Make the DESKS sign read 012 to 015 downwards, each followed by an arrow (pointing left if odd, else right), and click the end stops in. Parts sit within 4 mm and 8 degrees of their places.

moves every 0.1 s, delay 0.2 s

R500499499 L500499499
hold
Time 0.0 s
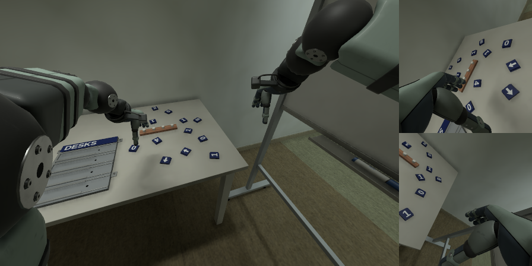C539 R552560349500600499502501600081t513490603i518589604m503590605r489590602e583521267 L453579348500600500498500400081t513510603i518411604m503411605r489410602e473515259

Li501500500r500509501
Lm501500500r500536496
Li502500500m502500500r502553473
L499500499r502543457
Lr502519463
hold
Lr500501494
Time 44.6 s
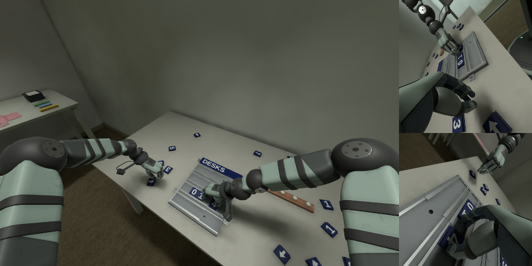C539 R517657326501600500418501557048t513509605i520569605m505570605r491534555e585557297 L452649349500600500401500514000t513468605i520455606m505457606r492466555e421558298

Lt500496499i499502499m500502499
R501498498 L499499499t500501499i501496500m500498499
R501495498501500501500 L496499501500499500500t500513500i501487501m500487500
R503492497 L491500503501497500500t500522500i501476500m500476500
R506490495500500501500t499499500 L487501504501496500500t500522500i501478499m500481500
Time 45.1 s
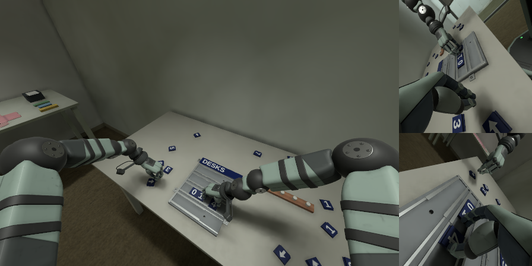C539 R518656325501600500418500557046t514511605i520569605m505570605r491534555e586557297 L452649349500600500401500514002t513469604i520454607m506454605r492466555e420559298

R508491493 L484503505500495500500i499484499m500485500
R509493493 L484505505500495500500
R507496495t499499500 L487505505500496500500m500496500
L491504503500497500500
L496502501
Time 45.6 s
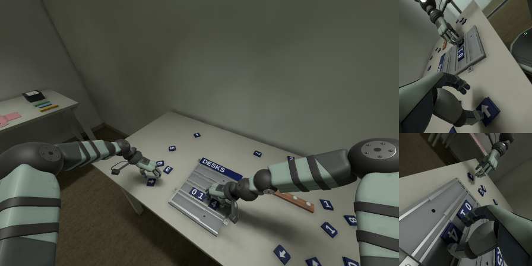C539 R521653323500600500418500557047t513510605i520569605m505570605r491534555e590554294 L444651352500600500400500506047t513490604i520431606m506431606r492466555e417562298

L499500500
hold
L501499498
hold
R500503499501498500500 L500505499
R499508500501494500500 L499512499500499500500
R499511501500495500500 L499517499
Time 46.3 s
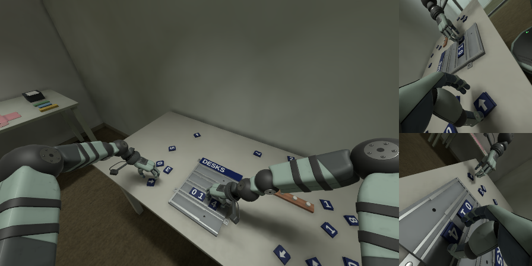C539 R521653323500600500418500557047t513510605i520569605m505570605r491534555e590555294 L443652353500600500400500505047t513491604i520431606m506431606r492466555e416564298

R500510501 L499517499
R500508499500499500500 L500514498
R500505499 L500509498t500498500m500501500
R499502499 L500505499t500495500i500503500m500505500
R498500500 Lt500494500i500504500
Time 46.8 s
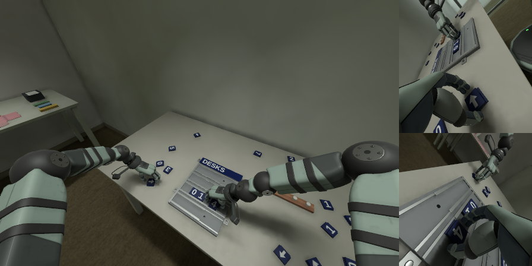C539 R521658323500600500414500551047t513510605i520569605m505570605r491534555e589558296 L442660352500600500400500504047t513491604i520431606m506431606r492466555e417569299

R495499503 Lt500495500i500504500m500506500
R492500504 Lt500496500i500505500m500506500
R488500507 Lt500496500i500506500m500506500
R484499509 Lt500501500i500507500m500501500
R485499509 L500499498t500499499i500502499m500502499
